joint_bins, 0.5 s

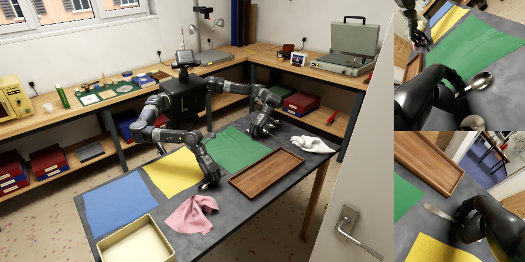R joints 101 45 -86 79 69 -64 37, 673 -269 20, 0 0 -100, 100 3 0, 24, tips 15 27 124, 24 67 125, 6 66 125, -10 40 66, -22 40 59. L joints 89 42 -67 81 109 -82 -53, 548 168 21, 0 0 -100, 2 100 0, 23, tips 15 -28 124, 23 -66 125, 6 -66 125, -10 -40 66, -21 -39 60. Torso joints 175. Base. Camera 1325 -757 823, -71 46 -54, 58 81 -8

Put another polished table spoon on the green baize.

125 128 128 129 126 130 129 64 128 128 128 128 128 128 128 128 128 128 128 128 128 128 128 125 128 128 129 127 130 127 62 128 128 128 128 128 128 128 128 128 128 128 128 128 128 128 128 128 128 128
